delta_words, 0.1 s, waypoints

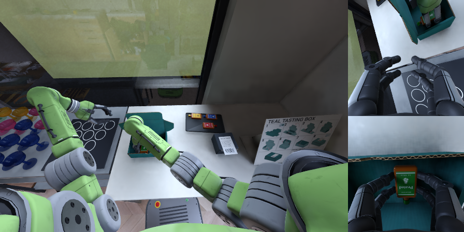R -190 713 308, 0 100 0, -100 0 -3, 42, tips 18 -29 146, 18 29 146, -18 29 146, -18 -29 146. L -384 525 404, 45 85 28, -29 43 -85, 22, tips 19 19 147, 18 -19 147, -18 -19 147, -18 19 146. Base. Head -7 52. Camera 1495, 0 79 62, 100 0 0

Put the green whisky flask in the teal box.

R left 2 down 2 tipaway 0 close 15t500521493i500470489m500471490r500529490 L right 1 away 1 tipaway 0 open 1t500499500i500500500m500501500r500500500 B500500500 E500500
